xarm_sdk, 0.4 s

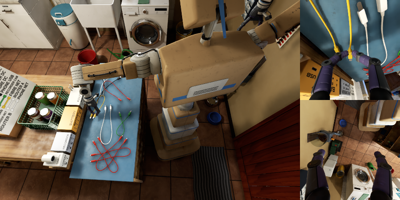R 228 -438 416, 0 0 -100, 0 100 0, 126, tips 0 -74 146, 0 74 147. L 95 654 43, -31 7 -95, -57 -81 13, 6, tips 0 12 145, 0 -10 145. Base. Camera -453 344 1077, 47 -9 -88, -24 -97 -3
right.set_servo_cartesian([228.0, -437.9, 415.8, 179.9, -0.1, 180.0])
right.set_gripper_position(850)
right.move_thumb(0.0, -74.4, 146.1)
right.move_index(0.0, 73.6, 146.7)
left.set_servo_cartesian([94.5, 654.1, 42.7, 172.5, 16.9, -37.2])
left.set_gripper_position(38)
left.move_thumb(0.0, 11.8, 145.3)
left.move_index(0.0, -10.5, 145.4)
base.move(0.0, 0.0, 0.0)

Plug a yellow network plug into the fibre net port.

right.set_servo_cartesian([227.4, -438.6, 415.7, 179.9, -0.1, 180.0])
left.set_servo_cartesian([93.1, 652.8, 68.6, 176.9, 16.9, -67.8])
left.set_gripper_position(0)
left.move_thumb(0.0, -1.3, 139.0)
left.move_index(0.0, 9.5, 135.4)
